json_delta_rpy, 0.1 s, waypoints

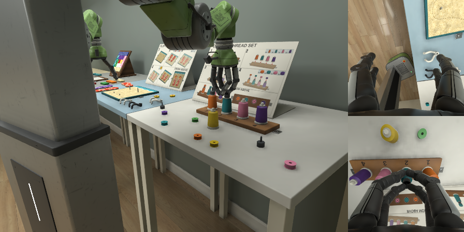R 453 -147 107, 3 -1 -100, 31 95 0, 0, tips 19 -7 146, 18 7 146, -18 10 146, -18 -7 146. L 359 442 135, 0 0 -100, 86 -52 0, 126, tips 18 74 147, 18 -74 147, -18 -74 147, -18 74 147. Base. Camera -327 -481 297, 77 56 -32, 57 -82 -5

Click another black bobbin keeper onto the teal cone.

{"right": {"position": {"x": 1.1, "y": -1.1, "z": -2.2}, "rotation": {"roll": 0.3, "pitch": 0.9, "yaw": 0.0}, "thumb": {"thumb_x": 0.0, "thumb_y": 2.6, "thumb_z": -1.7}, "index": {"index_x": 0.0, "index_y": -4.6, "index_z": -2.2}, "middle": {"middle_x": 0.0, "middle_y": -5.4, "middle_z": -1.8}, "ring": {"ring_x": 0.0, "ring_y": 5.7, "ring_z": -2.0}}, "left": {"position": {"x": 1.1, "y": 0.4, "z": -0.2}, "rotation": {"roll": 0.0, "pitch": 0.3, "yaw": -0.2}}, "base": {"forward": 0.1, "left": -0.3, "turn_left": 0.0}}
